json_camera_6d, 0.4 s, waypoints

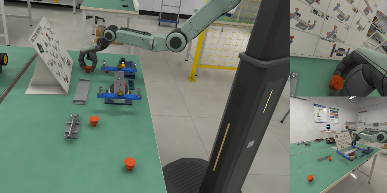R -324 -166 1462, -15 85 50, -87 -35 34, 35, tips 20 28 149, 31 83 150, 8 82 150, -13 49 80. Base. Camera 1432, 11 -87 -48
{"arm": {"position": [-0.324, -0.166, 1.462], "rotation": [-0.462, 0.382, -0.800, -0.873, -0.352, 0.337], "gripper": 0.035, "thumb": [0.020, 0.028, 0.149], "index": [0.031, 0.083, 0.150], "middle": [0.008, 0.082, 0.150], "ring": [-0.013, 0.049, 0.080]}, "base": [0.000, 0.000, 0.000]}

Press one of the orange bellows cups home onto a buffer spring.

{"arm": {"position": [-0.324, -0.166, 1.462], "rotation": [-0.462, 0.382, -0.800, -0.873, -0.352, 0.337], "gripper": 0.021, "thumb": [0.020, 0.036, 0.149], "index": [0.031, 0.074, 0.150], "middle": [0.008, 0.074, 0.150], "ring": [-0.013, 0.049, 0.080]}, "base": [0.000, 0.000, 0.000]}
